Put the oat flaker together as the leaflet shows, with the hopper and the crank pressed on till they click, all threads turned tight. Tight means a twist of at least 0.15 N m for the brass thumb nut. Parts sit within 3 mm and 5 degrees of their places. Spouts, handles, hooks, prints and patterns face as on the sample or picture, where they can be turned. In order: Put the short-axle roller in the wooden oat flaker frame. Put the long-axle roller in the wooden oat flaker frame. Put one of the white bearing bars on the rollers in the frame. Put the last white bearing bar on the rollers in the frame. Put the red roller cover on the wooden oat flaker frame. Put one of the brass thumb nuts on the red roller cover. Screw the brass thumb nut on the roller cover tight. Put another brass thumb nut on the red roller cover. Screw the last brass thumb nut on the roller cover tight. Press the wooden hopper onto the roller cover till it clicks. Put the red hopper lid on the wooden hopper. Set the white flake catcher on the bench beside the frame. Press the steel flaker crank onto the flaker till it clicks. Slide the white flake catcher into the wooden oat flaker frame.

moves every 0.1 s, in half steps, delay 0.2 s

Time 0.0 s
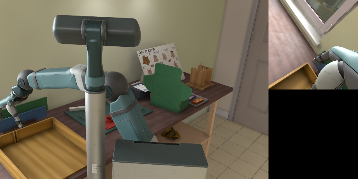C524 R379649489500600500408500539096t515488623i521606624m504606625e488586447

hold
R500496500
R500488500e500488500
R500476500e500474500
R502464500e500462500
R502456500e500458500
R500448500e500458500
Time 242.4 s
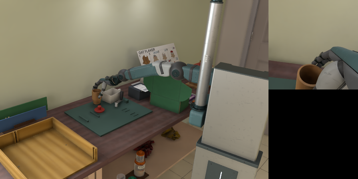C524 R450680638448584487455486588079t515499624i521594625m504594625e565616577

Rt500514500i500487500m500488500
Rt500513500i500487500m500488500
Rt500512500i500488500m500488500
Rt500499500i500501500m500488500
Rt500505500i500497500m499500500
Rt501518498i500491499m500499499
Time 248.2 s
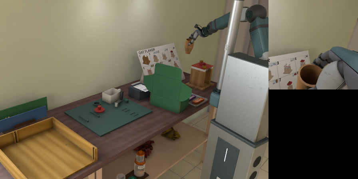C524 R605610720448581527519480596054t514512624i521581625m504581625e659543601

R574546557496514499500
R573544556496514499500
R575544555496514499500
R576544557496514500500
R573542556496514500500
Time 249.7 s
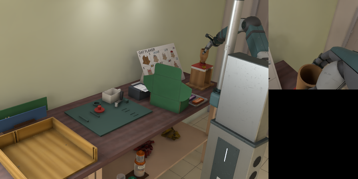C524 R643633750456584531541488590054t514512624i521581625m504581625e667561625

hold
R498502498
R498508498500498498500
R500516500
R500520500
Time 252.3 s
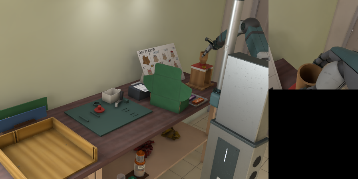C524 R643640750457584532541487590054t518512624i521582625m505581625e666563627

R500498498
hold
Rt503539490i500474495m500487498
R500506500t504540489i500473494m500486497
R500514500
R500518498
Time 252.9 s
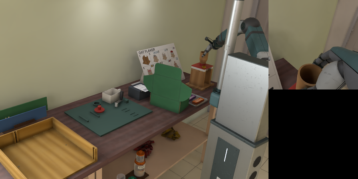C524 R643639750457584531541488590054t516513624i521582625m504581625e666563627

R500524498
R498530500
R498536500496500500500
R498536500t500540489
hold
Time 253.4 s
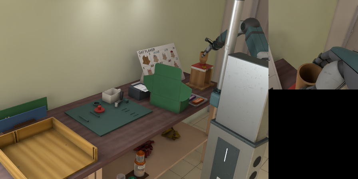C524 R643640750456584533541486590053t519512624i522581625m504580624e666563627

hold
hold
R500526500
R500520500
R498514500
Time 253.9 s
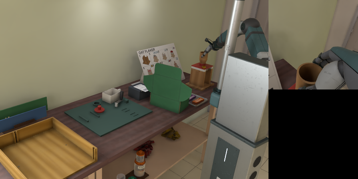C524 R643640750456584533542486590053t521513624i522582625m504580624e666564627

R498508500
R498502500
R498498500
R498498498
hold
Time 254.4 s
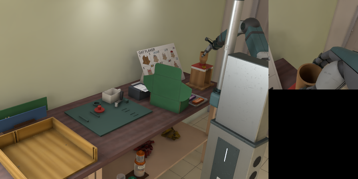C524 R643640750456584531542488590053t518512624i522581625m504581625e666563627

hold
hold
R500506500t504542488i499472494
R500512500t504542487m500485497
R500518500
R500524500
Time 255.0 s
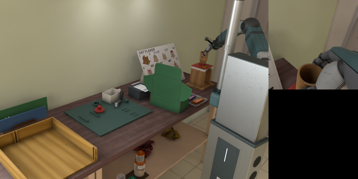C524 R643640750456584531542488590053t518513624i522581625m504581625e666563627

R498528500
R498534500
R498540500t499542488
R500544498
hold
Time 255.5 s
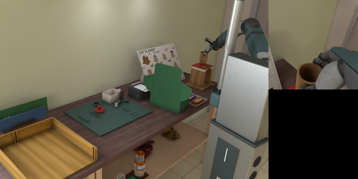C524 R643640750456584533542487590053t521513624i523582625m504581624e666564627

hold
R498532502
R498522502
R498512502
R498504502
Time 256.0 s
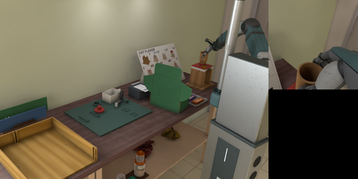C524 R643641749456584533542486590053t521514624i523582625m504581624e666564627

R498496502
R498488500
R498488500
hold
Rt502543487m502487497
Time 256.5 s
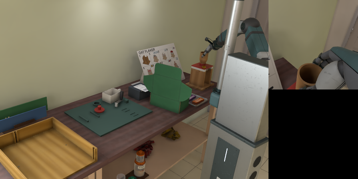C524 R643640750456585531542489590053t518512625i522581625m503580625e667563627

hold
Rt502534492i499479496m501490498
Rt500512499i500493500m500497500
Rt500499500i500501500m499501500
Rt500497500i500503500m500503500
Rt501496500i500505500m500505500
Rt499487499i500515500m501514500
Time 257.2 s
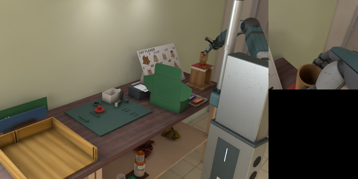C524 R643639750456585531542489590056t518510625i522581625m503580625e667563627

Rt498490499i500512500m501510500
Rt498495500i500505500m501506500
R502496498t498501500
R509470493500502500500
R518442486t499502500i500499500
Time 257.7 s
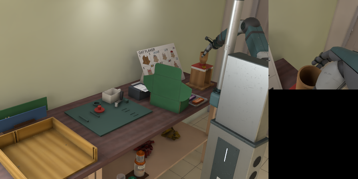C524 R643638750456584531542488590080t516499624i522595626m504593625e666563626

R518438484500502500500
R513448490498502500500t500506500i500495500m500494500
R506464497t500512500i500489500m500488500
R502478500t500512500i500489500m500488500
R502488500t500511500i500489500m500488500
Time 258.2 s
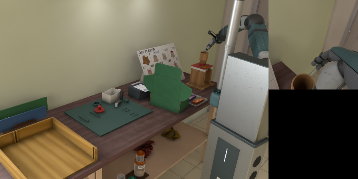C524 R646626747457584532543489589074t515502624i522592626m504592625e668557621

Rt500506500m500497500
Rt500509499i499494499m500497499
Rt500502500i500495500m500496500
Rt500503500i500496500
Rt501508499i500493499m500497500
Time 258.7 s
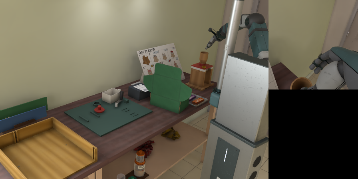C524 R646623747457585531543489589045t515517624i521577625m504578625e668556620

Rt500500501i500499500 B499500501
Rt500507499i500495499m500496499 B493500508
Rt499497500i500502500m500499500 B482500518
Ri500502500 B471499526
R493496495500498498500 B461499532
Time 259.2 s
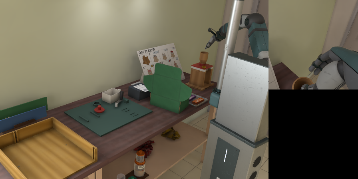C524 R643623746456585531542489590035t515522624i521571625m504573625e666556620

B452499540
R500498498 B445499549
B440498557
R498500498m500501500 B436497563
B435497565
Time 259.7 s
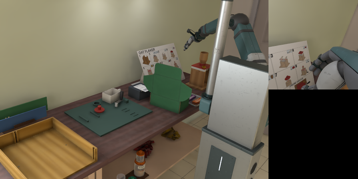C524 R594623726453585523526489596037t515520624i521573625m504572625e638556605

B435497565
B438497563
B442498560
R502498500 B448498554
B455499547
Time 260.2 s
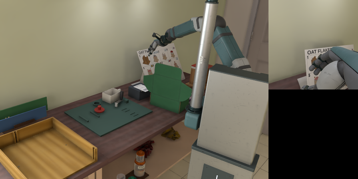C524 R526623680449585510502489599038t515520624i521573625m504573625e599556574

B464499538
R504500503 B475500527
B486500516
R505502505
hold
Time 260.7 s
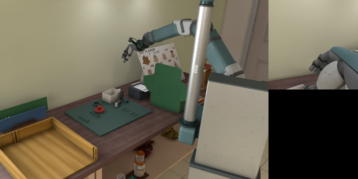C524 R490623642448585502486489598038t515520624i521573625m504573625e579556550

hold
hold
hold
hold
hold
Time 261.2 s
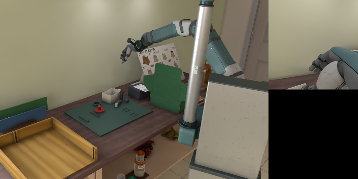C524 R489623641448585501485489598038t515520624i521573625m504573625e578556549

R482534486500496496500
R463568474497490494500
R454582469497488492500
R454582469497488492500
R456580467497490494500
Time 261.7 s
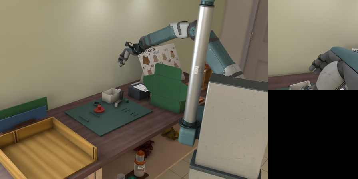C524 R485631638449586499481490598038t515520624i521573625m504573625e575559550

R456580467497490494500
R456580469499488492500
R456580467499488492500
R456578467497490494500
R456580467497490494500
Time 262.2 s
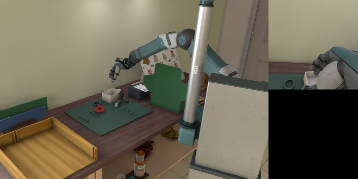C524 R473653629457590492470494595038t515520624i521573625m504573625e565570553

R456580469499488494500
R456578469499488494500
R465564474497492494500
R473548479500494496500
R482532488500496498500
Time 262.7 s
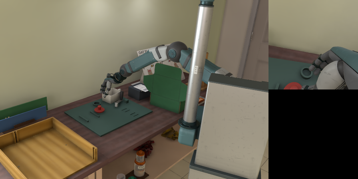C524 R461675621464592486460498592038t515520624i521573625m504573625e555586554

R489518491500498498500
R495506495
R500502498
hold
hold
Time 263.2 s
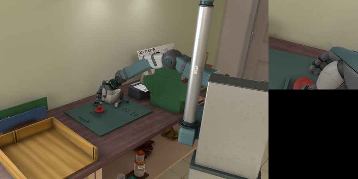C524 R457683617467593483456500590038t515520624i521573625m504573625e552594554

hold
R500498500
hold
R502498502
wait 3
R500520500
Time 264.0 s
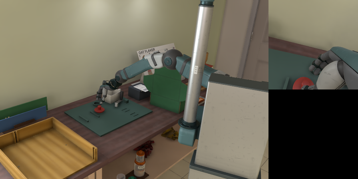C524 R457683617467593484457500590038t515520624i521573625m504573625e552594554

R498540500
R498544500
R500536498
R502524500
R502514500
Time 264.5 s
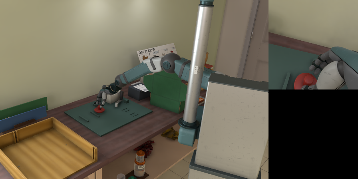C524 R457691617467593483456500590038t515520624i521573625m504573625e551599555

R500506500
hold
hold
hold
Rt500511500i500489500m500489500
hold
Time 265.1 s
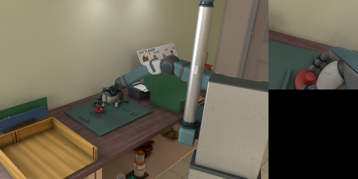C524 R457694617467593483456500590038t515520624i521573625m504573625e550601555

Rt500511500i500489500m500488500
Rt500509500i500495500m500495500
Rt500497500i500501500m500495500
Rt501500499i500497499m500500499
Rt501504498i499494498m500499499
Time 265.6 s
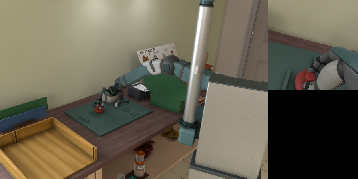C524 R457693617467593484456500590017t515530625i521563626m504561625e550601555

Ri500496499m500501500
Rm500499500
hold
hold
R502476500
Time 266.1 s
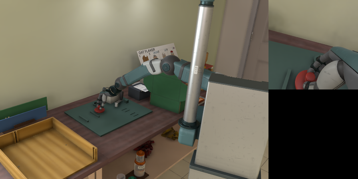C524 R457694617467593483456500590017t515529624i522562625m504560625e550601555

R502452500
R504432503i499496499
R509424509500502500500
R518414516500504500500
R523406521500504500500
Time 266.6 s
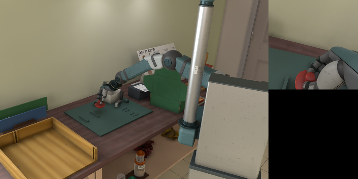C524 R457683618466593484457500590017t515529624i521562625m504560625e551595554

R525402523500504500500t500505499
R527404523500504500500
R525404523500504500500
R525404523500506500500t501506499
R525404523500506500500
